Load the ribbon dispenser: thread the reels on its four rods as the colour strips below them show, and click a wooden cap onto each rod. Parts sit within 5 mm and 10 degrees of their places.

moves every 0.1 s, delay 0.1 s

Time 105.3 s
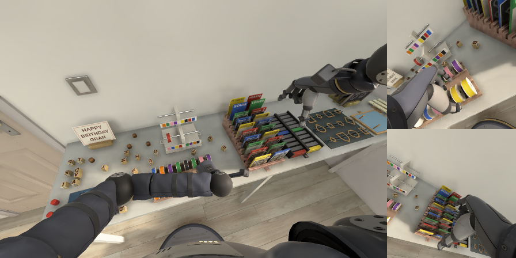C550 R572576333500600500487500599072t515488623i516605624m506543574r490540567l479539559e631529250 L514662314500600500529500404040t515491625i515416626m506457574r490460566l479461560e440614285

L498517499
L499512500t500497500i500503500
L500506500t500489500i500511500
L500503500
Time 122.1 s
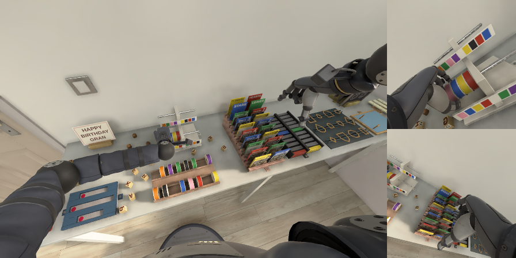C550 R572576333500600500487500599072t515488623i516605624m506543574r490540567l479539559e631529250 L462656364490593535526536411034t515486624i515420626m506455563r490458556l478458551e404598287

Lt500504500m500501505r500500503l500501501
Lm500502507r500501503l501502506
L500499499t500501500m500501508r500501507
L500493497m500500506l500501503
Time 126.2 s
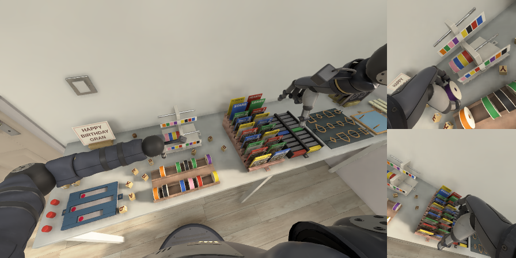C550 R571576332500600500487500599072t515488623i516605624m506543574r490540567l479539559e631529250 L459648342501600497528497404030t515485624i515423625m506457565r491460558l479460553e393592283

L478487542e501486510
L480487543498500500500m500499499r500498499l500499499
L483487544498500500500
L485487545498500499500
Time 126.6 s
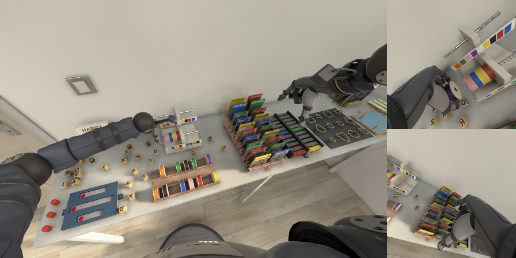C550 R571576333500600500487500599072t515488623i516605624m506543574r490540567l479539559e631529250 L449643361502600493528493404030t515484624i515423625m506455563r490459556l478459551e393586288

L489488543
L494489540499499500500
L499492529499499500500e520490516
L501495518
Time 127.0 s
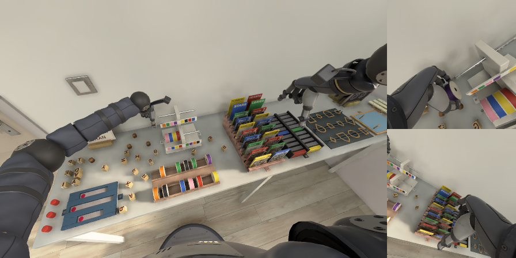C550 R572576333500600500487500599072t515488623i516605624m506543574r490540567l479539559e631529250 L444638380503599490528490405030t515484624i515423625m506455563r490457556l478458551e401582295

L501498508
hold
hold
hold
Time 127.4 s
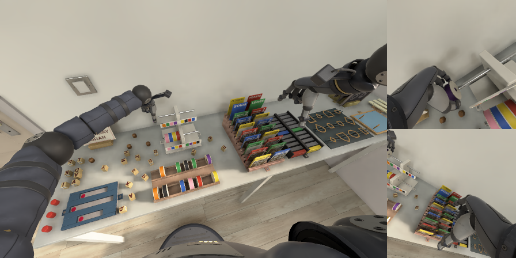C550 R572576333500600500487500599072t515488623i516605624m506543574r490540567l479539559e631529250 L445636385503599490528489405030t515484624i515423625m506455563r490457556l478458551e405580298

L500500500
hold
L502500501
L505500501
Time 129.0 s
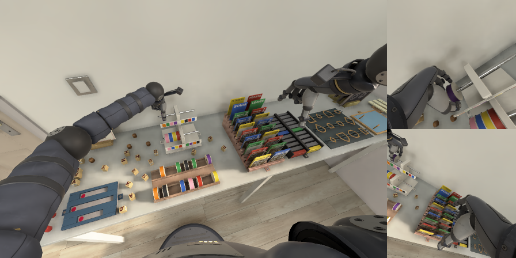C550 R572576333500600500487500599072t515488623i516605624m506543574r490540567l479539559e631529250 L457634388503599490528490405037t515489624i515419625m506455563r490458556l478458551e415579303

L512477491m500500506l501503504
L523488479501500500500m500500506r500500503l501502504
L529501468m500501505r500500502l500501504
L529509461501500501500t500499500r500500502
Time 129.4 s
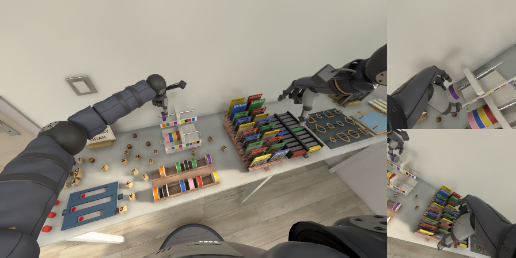C550 R572576333500600500487500599072t515488623i516605624m506543574r490540567l479539559e631529250 L462626384503600491528491405040t515491624i515416625m506456571r490460562l479461556e414576303

L526514458501500501500r500500502e496513494
L524517456501500500500m500500501r500500502e495513493
L521519455501500500500r500500502e497516492
L519521455501500501500e499518492
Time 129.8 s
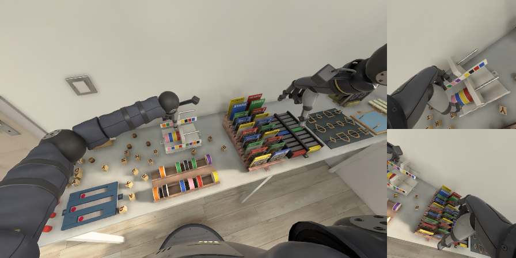C550 R571576333500600500487500599072t515488623i516605624m506543574r490540567l479539559e631529250 L474631366502600494529493404040t515491624i515416625m506456574r490460564l478461559e412582301

L518522455501500501500e501518492
L517522455501500500500e502519491
L516522455501500500500e504520491
L516523455501500501500e506520491
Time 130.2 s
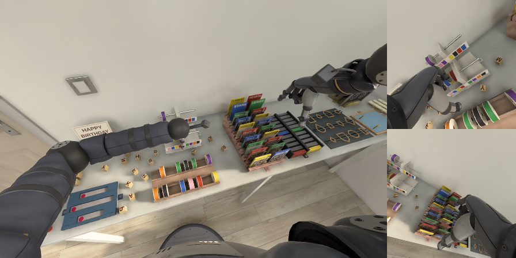C550 R572576333500600500487500599072t515488623i516605624m506543574r490540567l479539559e631529250 L482641346501600496529496404039t515491624i515416625m506456574r490460566l478461559e412590297

L516523455e509520491
L515523454501501500500e510521490
L515523455501500500500e511522489
L514522457501500501500e514521489
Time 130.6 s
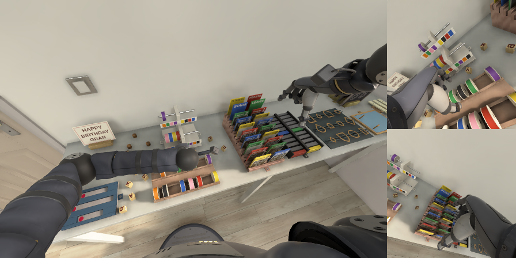C550 R571576333500600500487500599072t515488623i516605624m506543574r490540567l479539559e631529250 L490652323501600498528498404039t515491624i515416625m506456574r490460566l478461559e417601291

L512517465501500501500e513517490
L508512476e509512492
L505507487500500500500
L501503495
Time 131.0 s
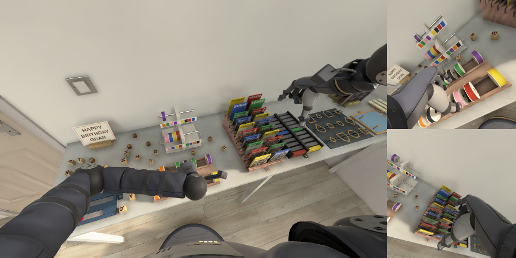C550 R572576333500600500487500599072t515488623i516605624m506543574r490540567l479539559e631529250 L495658310500600500529500404039t515491624i515416625m506456574r490460566l478461559e421607288

hold
hold
hold
L499504500
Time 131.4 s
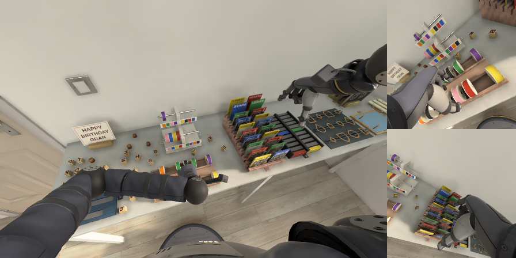C550 R572576333500600500487500599072t515488623i516605624m506543574r490540567l479539559e631529250 L495659309500600500529500404039t515491624i515416625m506456574r490460566l478461559e421608288

L498510500
L498516499
L498518500
L498516500
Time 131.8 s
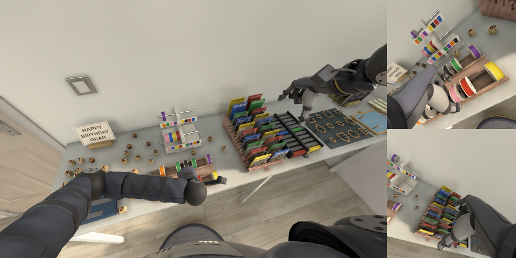C550 R572576333500600500487500599072t515488623i516605624m506543574r490540567l479539559e631529250 L494664309500600500529500404039t515491624i515416625m506456574r490460566l478461559e421609286

L499512499t500496500i500504500
L500506500t500489500i500512500
L500503500t500489500i500511500
Lt501496500i501504500m500500499e501498503
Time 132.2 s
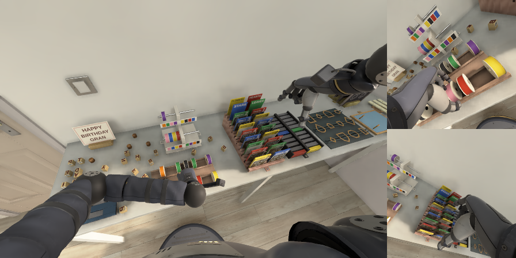C550 R572576333500600500487500599072t515488623i516605624m506543574r490540567l479539559e631529250 L494669309500600500529500404032t515486625i515422626m506456574r490460566l478461559e421611285

L500500500t501491499i501509499m500500497r500500498l501500498
Lt501484497i502515497r500500497
L500499500i502516497m500500497l501499497
L500492500t501481497i502518497m500500497r500500497
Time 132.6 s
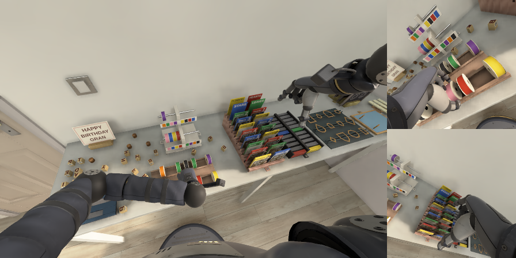C550 R571576333500600500487500599072t515488623i516605624m506543574r490540567l479539559e631529250 L494669309500600500529500404030t515485624i515423625m506456572r490460564l479461558e421610285

L499483500m500500497r500500497l501500498
L496471501m500500497l500500498
L491463503m500500497r500500497l500500498e490486509
L479469508e478482507
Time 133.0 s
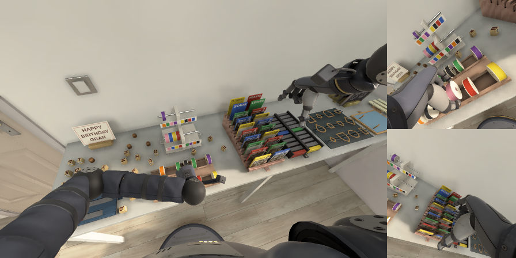C550 R572576333500600500487500599072t515488623i516605624m506543574r490540567l479539559e631529250 L493659309500600500529500404030t515484624i515423626m506456568r490460561l479460555e420608287

L465480513499500500500m500500497r500499497l500499498e465481500
L458487521498500499500e457480495
L456490527498500499500m500500497l500499498e457477493
L458491533498500500500
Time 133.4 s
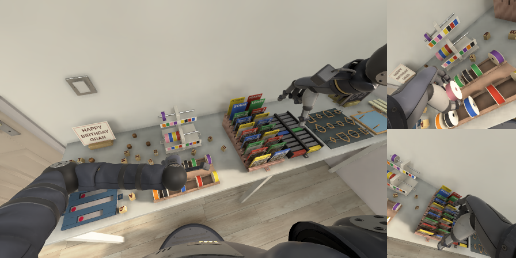C550 R571576333500600500487500599072t515488623i516605624m506543574r490540567l479539559e631529250 L478650316501600498529498404030t515484624i515423626m506456565r490459558l479459553e406600287

L461490537498500500500m500499498r499499499
L465490540
L468490542499500500500e482479498
L470490544t502482497r500499499l500499499e487480501
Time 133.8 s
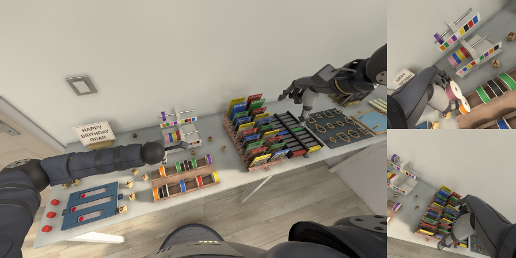C550 R572576333500600500487500599072t515488623i516605624m506543574r490540567l479539559e631529250 L461646333501600495529495404030t515484624i515423626m506455563r490458557l478459552e392590284

L472490546499500499500e493483503
L476490547498500499500e499486507
L480489549e505488511
L484490550499500500500e512490515
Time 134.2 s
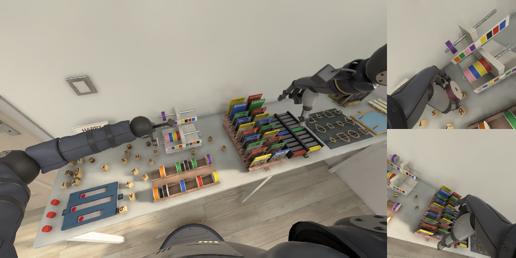C550 R572576333500600500487500599072t515488623i516605624m506543574r490540567l479539559e631529250 L449642354502600493528492404030t515484624i515423626m506455563r490458556l478458551e389582286

L488490552499500500500e518491518
L493492551499500500500e524492521
L497492547499500499500
L500494535
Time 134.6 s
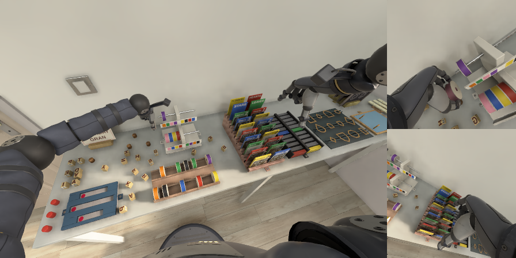C550 R572576333500600500487500599072t515488623i516605624m506543574r490540567l479539559e631529250 L444638376503599490528490405030t515484624i515423626m506455563r490458556l478458551e396578294

L502497521
L502498510
hold
hold
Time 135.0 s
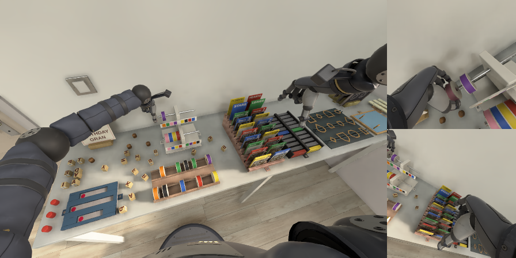C550 R571576333500600500487500599072t515488623i516605624m506543574r490540567l479539559e631529250 L445636385503599490528489405030t515484624i515423626m506455563r490458556l478458551e404577299

hold
hold
hold
L503501500
L507501500
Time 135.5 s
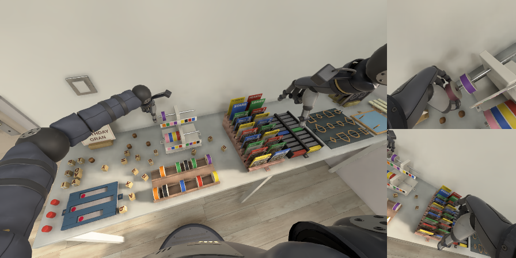C550 R572576333500600500487500599072t515488623i516605624m506543574r490540567l479539559e631529250 L445636385503599490528490405030t515484624i515423626m506455563r490458556l478458551e404577299

L510501501
L512500503
L516500505
L519499506t501486498i501514498r500499500
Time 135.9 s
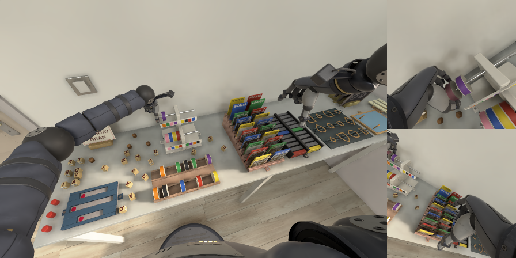C550 R572576333500600500487500599072t515488623i516605624m506543574r490540567l479539559e631529250 L449637385503599490528490405030t515484624i515423626m506455563r490458556l478458551e407577300

L517499505t500495500i500505500r500499500
L513500503t500501500i500499500r500501500
L507500501t500502500i500498500r500501500
L501499501t500503500i500497500
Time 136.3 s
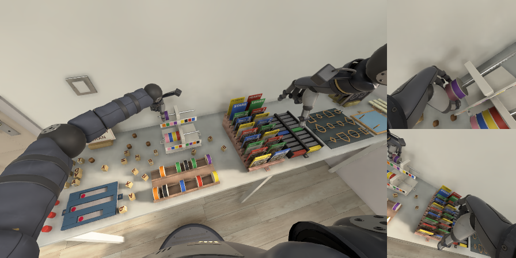C550 R571576333500600500487500599072t515488623i516605624m506543574r490540567l479539559e631529250 L456637387503599490528490405032t515485625i515422626m506455563r490457556l478458551e413577303

L499492501t500504500i500496500
L500484501t500504500i500496500m500501503r500501502l500501502e498489503
L501474498m500501506r500501503l500501503
L503468492t500502500r500501507l501502506
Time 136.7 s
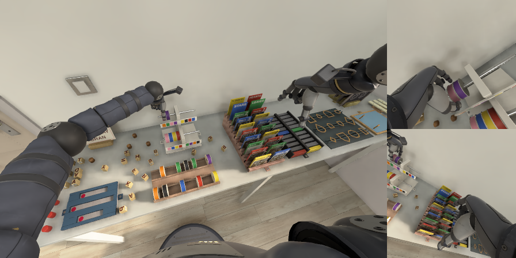C550 R572576333500600500487500599072t515488623i516605624m506543574r490540567l479539559e631529250 L456633388503599490528490405038t515489625i515417626m506455563r490458556l478458551e414575304

L508478477501500500500m500500506r500501506l500501504
L513493464501500501500m500500506l500500503
L515510456501500501500m500500505r500500502l500500502
L516520455502500501500r500500502e486511490
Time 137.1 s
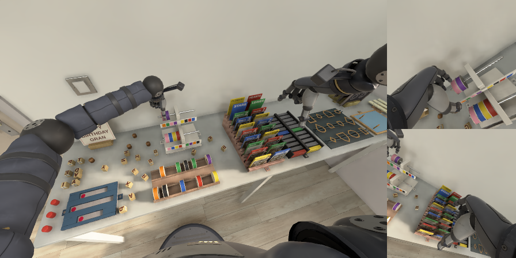C550 R571576333500600500487500599072t515488623i516605624m506543574r490540567l479539559e631529250 L460624379503600492528491404040t515491625i515416626m506456571r490460563l478460556e407573302

L517527455r500500502
L517528457501500500500m500500501r500500502l501500501
L516531458502500500500
L515532459502500501500
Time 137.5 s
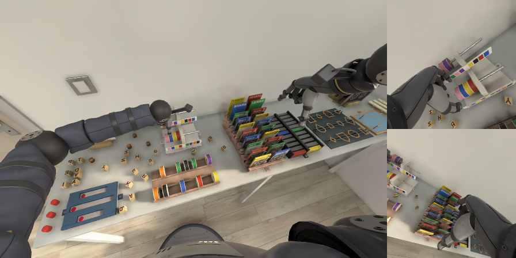C550 R571576333500600500487500599072t515488623i516605624m506543574r490540567l479539559e631529250 L467635359502600495528495404040t515491625i515416626m506456574r490460565l478460558e403579297

L515532460501500501500l500501501e503520492
L515532461501500500500e505520492
L514532462502500501500e507522492
L513529464e508521492
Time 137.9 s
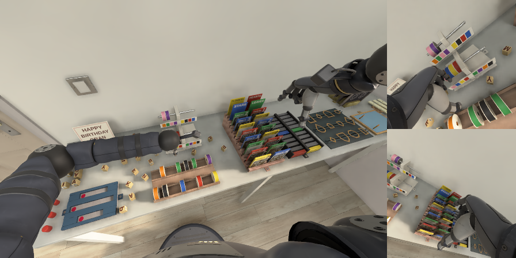C550 R572576333500600500487500599072t515488623i516605624m506543574r490540567l479539559e631529250 L474649342501600498529498404040t515491625i515416626m506456574r490460566l479461559e404589293

L510521474501500500500
L506513484
L503507492
hold
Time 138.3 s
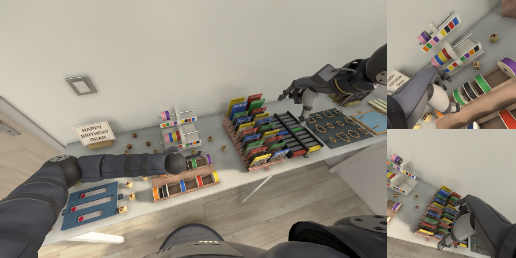C550 R572576333500600500487500599072t515488623i516605624m506543574r490540567l479539559e631529250 L478658330500600500529500404040t515491625i515416626m506456574r490460566l479461559e407597290

hold
hold
L499504500
L498510499
